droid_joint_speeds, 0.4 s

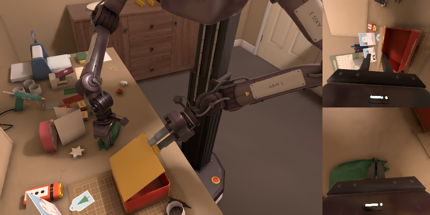R joints 33 18 -67 58 -54 -42 -16, 422 -101 15, 0 0 -100, 86 51 0, 5. L joints 2 57 -72 112 36 -21 -50, 399 152 186, 80 -30 -52, -49 18 -85, 32. Torso joints 900. Base. Camera 749 505 747, -56 -53 -64, -70 71 2

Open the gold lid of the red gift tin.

[0.00, 0.01, 0.00, 0.02, -0.01, -0.01, 0.01, 1.00, 0.44, 0.04, 0.37, 0.32, -1.18, -0.84, 0.63, 0.71, 0.000, 0.000, 0.000, 0.000]
